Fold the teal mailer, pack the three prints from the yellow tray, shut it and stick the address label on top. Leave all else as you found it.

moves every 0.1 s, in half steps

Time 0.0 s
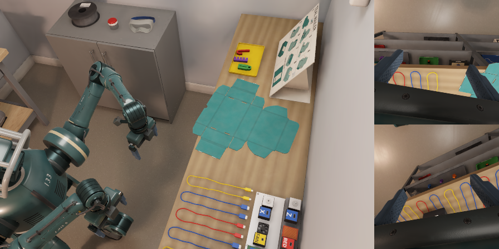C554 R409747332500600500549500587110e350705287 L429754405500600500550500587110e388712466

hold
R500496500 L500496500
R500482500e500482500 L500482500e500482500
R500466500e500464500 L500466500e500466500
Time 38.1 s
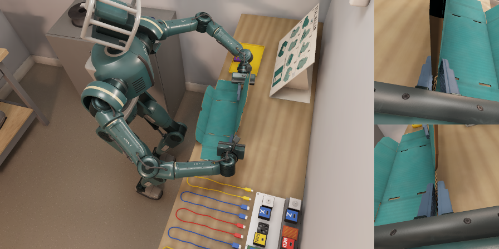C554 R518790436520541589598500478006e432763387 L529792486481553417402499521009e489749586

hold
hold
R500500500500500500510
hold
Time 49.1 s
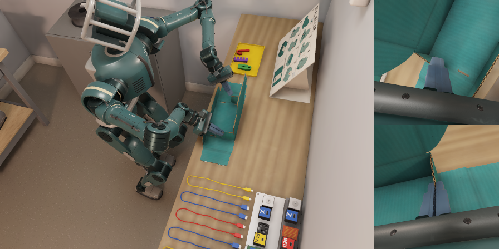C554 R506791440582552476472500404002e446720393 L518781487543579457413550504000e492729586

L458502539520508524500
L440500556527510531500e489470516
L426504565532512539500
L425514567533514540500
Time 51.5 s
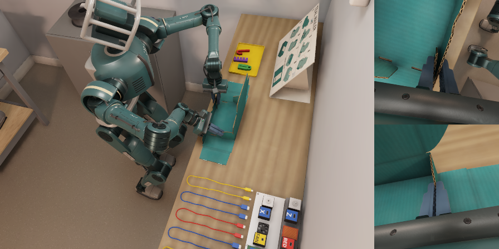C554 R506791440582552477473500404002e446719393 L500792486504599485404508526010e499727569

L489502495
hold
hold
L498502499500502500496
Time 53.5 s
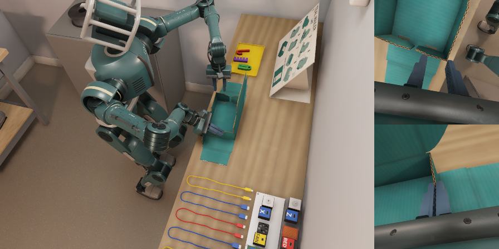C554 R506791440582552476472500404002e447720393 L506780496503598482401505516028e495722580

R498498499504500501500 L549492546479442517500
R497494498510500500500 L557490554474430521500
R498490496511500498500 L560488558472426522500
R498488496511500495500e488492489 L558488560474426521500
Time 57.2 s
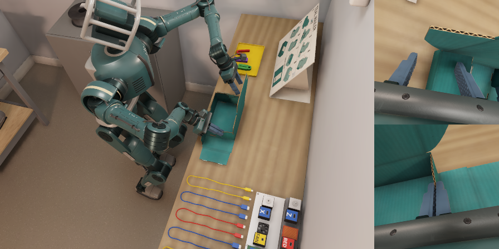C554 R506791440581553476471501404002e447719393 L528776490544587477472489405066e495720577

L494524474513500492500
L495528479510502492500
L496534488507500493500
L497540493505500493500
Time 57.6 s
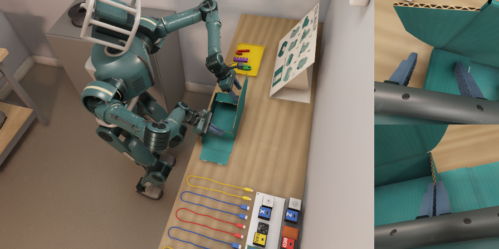C554 R506791440581553476471500404002e447719393 L526781485550585484472499404066e498721569

L499542497
L500542500499500497492
L501540503499500497500e502514494
L501536503501502496482
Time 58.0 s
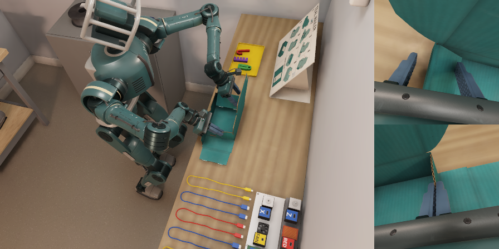C554 R506791440581553476471500404002e447719393 L526789485553584484472499404066e499725567

L501532506501500496500
L502528508499500497472
L503520509
L504514512502500501477
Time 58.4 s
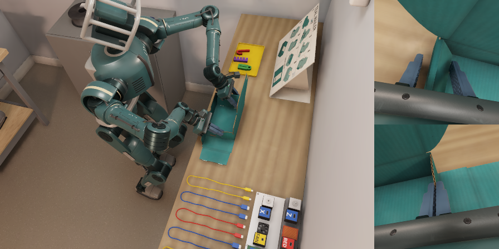C554 R506791440581553476471500404002e447719393 L526794486555582482471499404042e499728568

L505510513
L507508515503498499484
L507506515
L508504513503498499490
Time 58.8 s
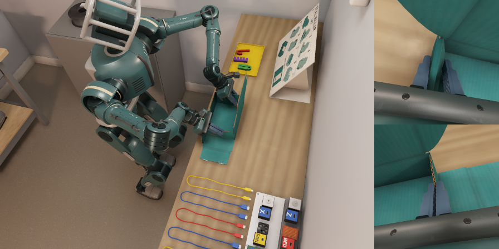C554 R506791441582553477472500404002e447719393 L526795487554582481470498405022e499729569

R498506496 L510504514504496501490
L509502511503498499491
L508502510504498498492
L508502510504498498493
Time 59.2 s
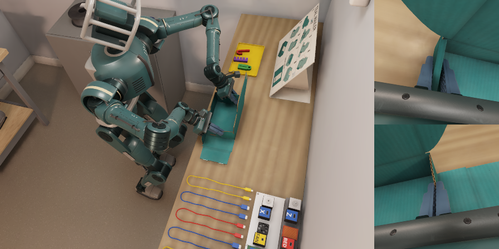C554 R506791441581553476472500404002e447719393 L526795487554582481470498405014e498729570

L507500507504498498493
L507500507504498498494
L507500507502498497494
L507502505501496498495
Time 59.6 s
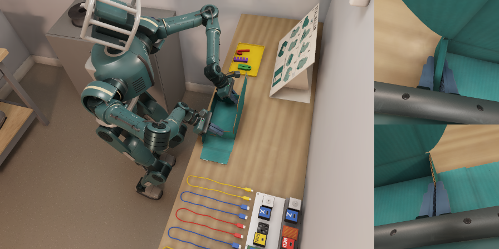C554 R506791441582553477472500404002e447719393 L526795488554582482470499405010e498728570

L507502505501496498495
L507500505
hold
hold
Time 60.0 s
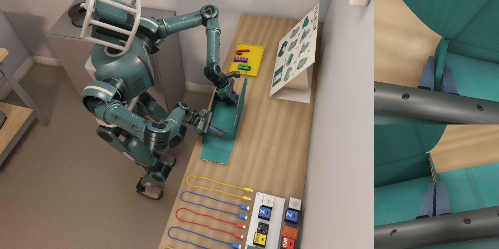C554 R506791441581553477472500404002e447719393 L527795488554582482470499405009e498729570

hold
hold
L505510503501498498507
L505520503
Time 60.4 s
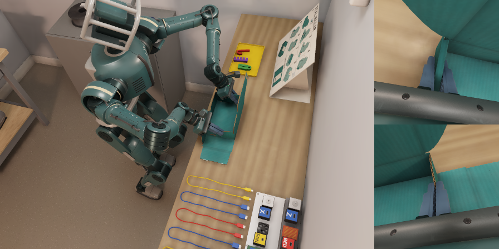C554 R506791441581553477472500404002e447719393 L527795488554582483470500405009e498729570

L507534505
L505546506500496500507
L505548506
L505544506501496498507
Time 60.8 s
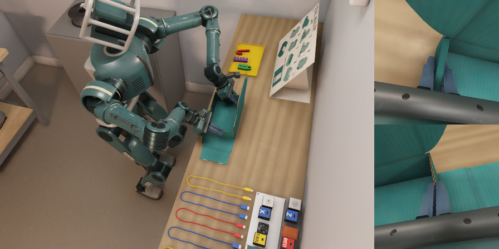C554 R506791441581553476472500404002e447719393 L526796488553583483470499405010e498730570

hold
hold
hold
hold
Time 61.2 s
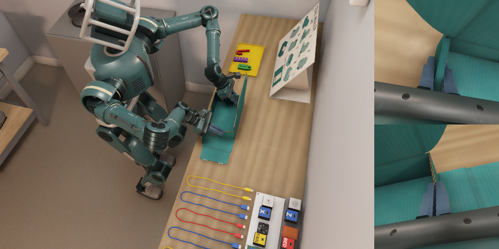C554 R506791441581553476472500404002e447719393 L526797488552584483470499405009e498730570

hold
hold
hold
hold
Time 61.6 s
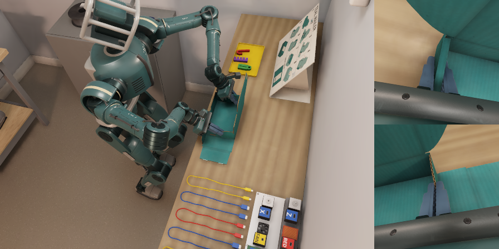C554 R506791441581553476472500404002e447719393 L526797488552584483470499405009e499730570

L508542506500498493508
L508546506
L508546506
L508546506498496492500
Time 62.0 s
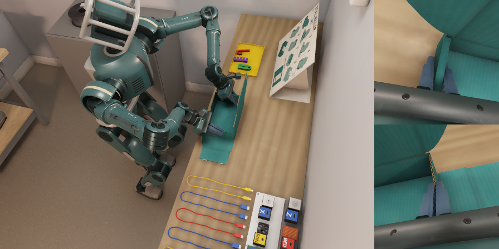C554 R506791441581553476472500404002e447719393 L526797488551584484470500405010e499730569

Le502516494
hold
hold
hold
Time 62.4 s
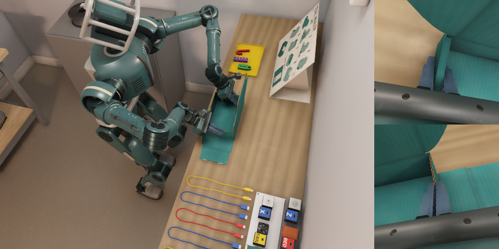C554 R506791441581553477472500404002e446719393 L526797488551585484470499405010e499728569

hold
hold
hold
hold
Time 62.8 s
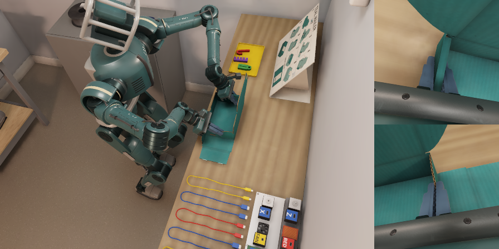C554 R506791441581553477472500404002e446719393 L526798488550585484470499405010e499728569

L511542505
hold
L511540505499496487510
hold
R502506497498500499514 L510528507
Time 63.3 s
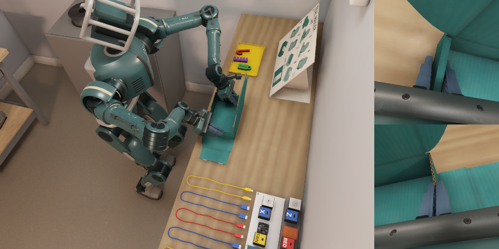C554 R506791441581553477472500404002e446719393 L526798488550585484470500405020e499728569

L507508507
R491480499e496482499 L507498507497496486480
R472436505e485454494
R464426509497488505500e466438482
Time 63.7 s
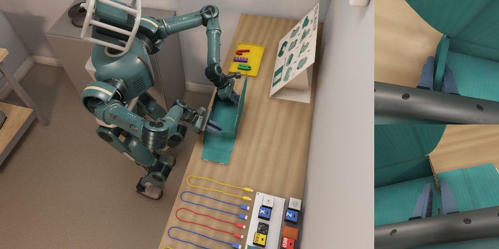C554 R503785441581553476472500404016e445714392 L526797488552584484471500404010e499728569

R466464503490466518500e448442466
R469496496486452527500e434464452 L503508502
R469504496484448530500e428490443
R470502498481446531500e432504448
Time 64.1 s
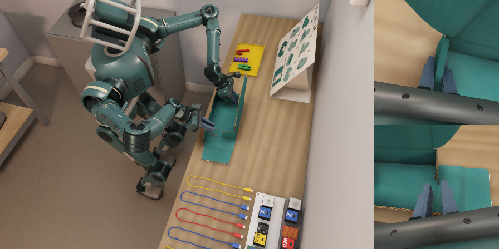C554 R495780441575566495504488401016e431706382 L526796489553583484472500404009e498728570

R471502497481446531500e437508457
R472504495484446530500e449498472
R471504497484446530500e463492484
R471502497482446529500e476484493
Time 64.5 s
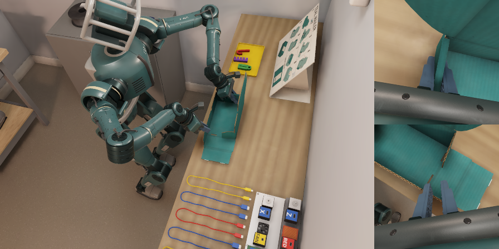C554 R489780440556582513547482414016e420706375 L526796489553583484472500404009e498728570

R469504496481446531500e491474506
R469506496483446532500
R468504497483446532500
R468508497483446532500
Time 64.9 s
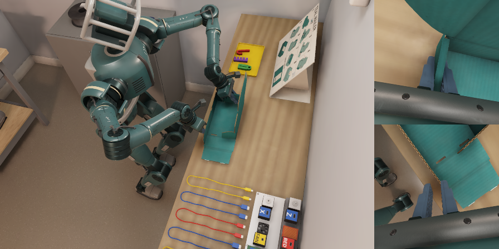C554 R482781439528594518580487442016e419702376 L526796489553583484472500404009e498728570

R468516497483446532500
R473536496486456524500
R484564499491474513500
R501564496495490507510
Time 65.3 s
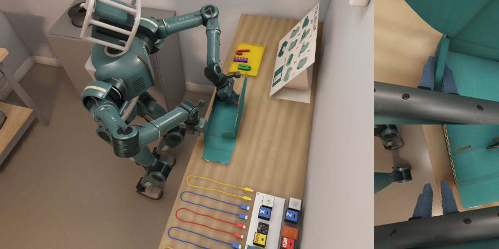C554 R476789438506599513596498471016e426705379 L526796489553583484472500404009e498728570

R522532489e518514505
R532508486500500500523e511504505
R532500493e512500508
R532500503500500500518
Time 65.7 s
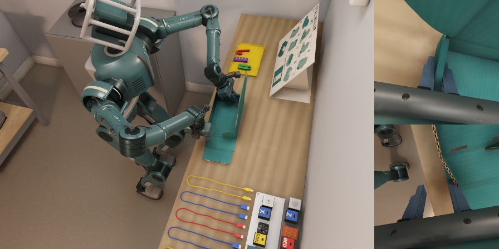C554 R482793436505599513596499472040e430707381 L526796489553583485473500404009e498728570

R533500513
R532500520500502500508
R530500528
R525500534
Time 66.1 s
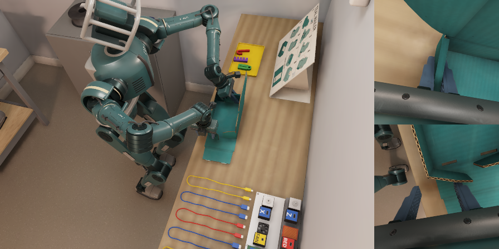C554 R488793441504599513596500471057e436708386 L526796489553583485473500404009e498728570

R519500535
R515500535501500498487
R509500536
R506500533500498500475
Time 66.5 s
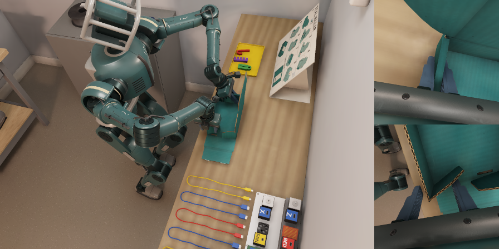C554 R491793448505599513596499471046e441708391 L526796489553583484472500404009e498728570

R503502531
R498502528500500500478
R494502523
R493500517501500498485
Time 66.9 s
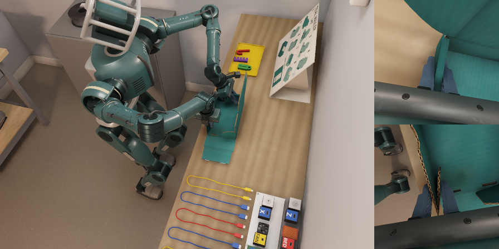C554 R491793454505599513596499471015e444707394 L526796489553583484471500404009e498728570

R493500510
R494500508
R495500507
R497500505501498503497
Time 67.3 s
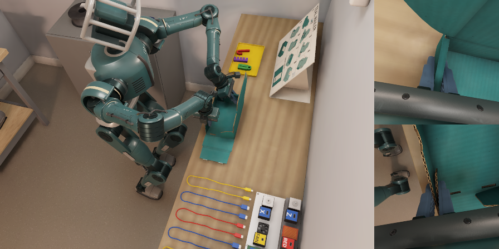C554 R490793455506599513596498471008e444707394 L526796488552583483470500405009e498728570

hold
R500498500502498501514
R503494495
R508480481502498501528
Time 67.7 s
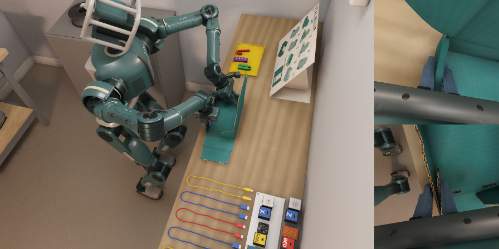C554 R490792455506599513596498471014e444707394 L526796489553583484471500404009e498728570

R511466466502500501500
R504458459502500501508e472480478
R494456459e465478476
R492466470
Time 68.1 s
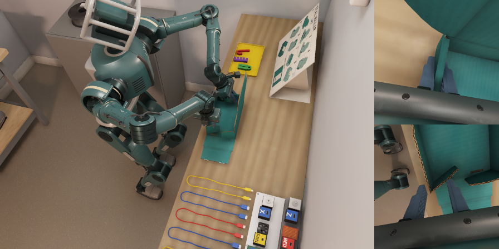C554 R491783447505599514596499472036e438703389 L526796489553583484471500404009e498728570

R496486485
hold
hold
hold
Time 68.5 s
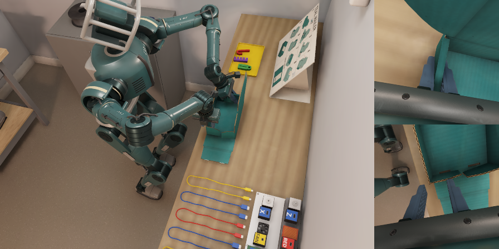C554 R490781445505599514596499472036e436703388 L526796489553583484471500404009e498728570

hold
hold
hold
R503502499
hold
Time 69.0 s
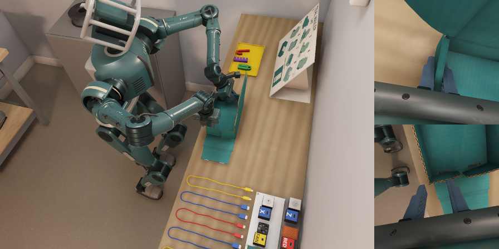C554 R491781445505599514596499472036e436703388 L526796489553583484471500404009e498728570

hold
hold
R505498482507520500464
R511494459516542501500
R513490439525560503500 L504506501493500495500
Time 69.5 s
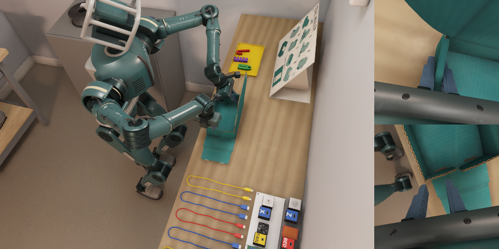C554 R491781442507598517592500462031e433704384 L526796489553583484471500404009e498728570

R516488428529570503500 L506506502489500498500
R519488423532574503500 L505506503487498498500
R519488423532576503500e438518460 L505506503487498498500
R515494425532576503500e438512467 L504506501488500496500
